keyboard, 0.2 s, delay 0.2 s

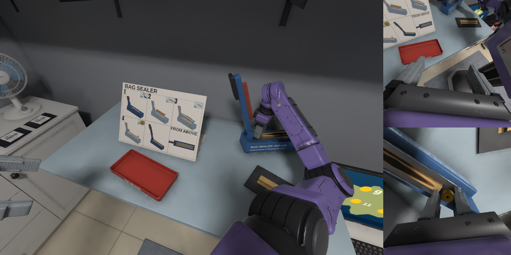R 314 512 557, 1 100 1, -65 1 -76, 33. L -315 285 165, 69 62 37, 50 -3 -87, 94. Base. Camera 1452, 0 65 76, 100 0 0

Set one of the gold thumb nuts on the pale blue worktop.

R> d1 w2 q24 x17
